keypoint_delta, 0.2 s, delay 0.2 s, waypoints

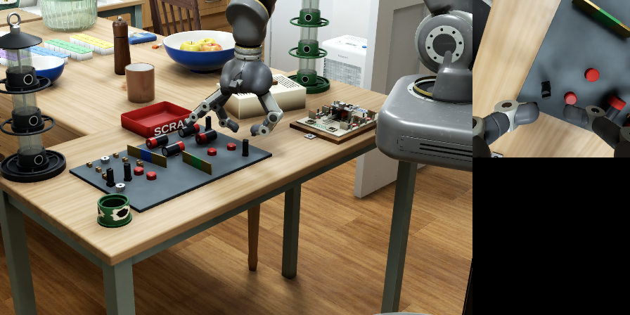R 22 583 1404, -3 100 2, -93 -4 37, 28, tips 0 -27 157, 30 124 157, 0 25 160, -30 124 157. Base. Camera 1403, 0 42 91, 100 -1 0

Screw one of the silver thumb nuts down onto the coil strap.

R409500432502501507488500485t500500500i500500500m500500500r500500500 B500500500
